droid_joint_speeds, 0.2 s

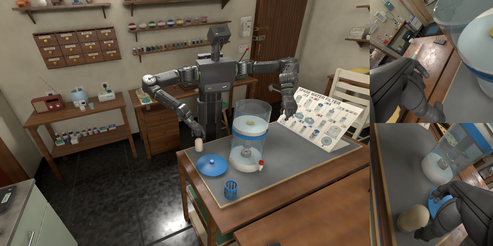R joints 98 68 -124 119 82 -28 -5, 438 -212 877, 0 0 -100, 58 82 0, 64, tips 13 1 105, 20 78 106, 5 77 106, -8 34 56, -17 33 50. L joints 105 47 -101 87 83 -57 30, 631 210 1064, 0 -1 -100, -97 26 0, 34, tips 13 -7 93, 13 -71 93, 5 -37 62, -8 -34 56, -18 -33 50. Torso joints 721. Base. Camera 1400 -374 1570, -85 7 -52, 13 99 -7

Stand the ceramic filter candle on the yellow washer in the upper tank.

[-0.34, -0.12, 0.04, -0.16, -0.27, 0.21, 0.12, 0.25, 0.001, 0.007, 0.000, 0.000, 0.014, 0.000, 0.000, 0.000, 0.000, 0.000, 0.000, 0.000, 0.000, 0.000, 0.000, 0.00, 0.00, 0.00, 0.01, -0.01, 0.00, 0.01, 0.57, 0.000, 0.000, 0.000, 0.000, 0.000, 0.000, 0.000, 0.000, 0.000, 0.000, 0.000, 0.000, 0.000, 0.000, 0.000, 0.004, 0.000, 0.000, 0.00]
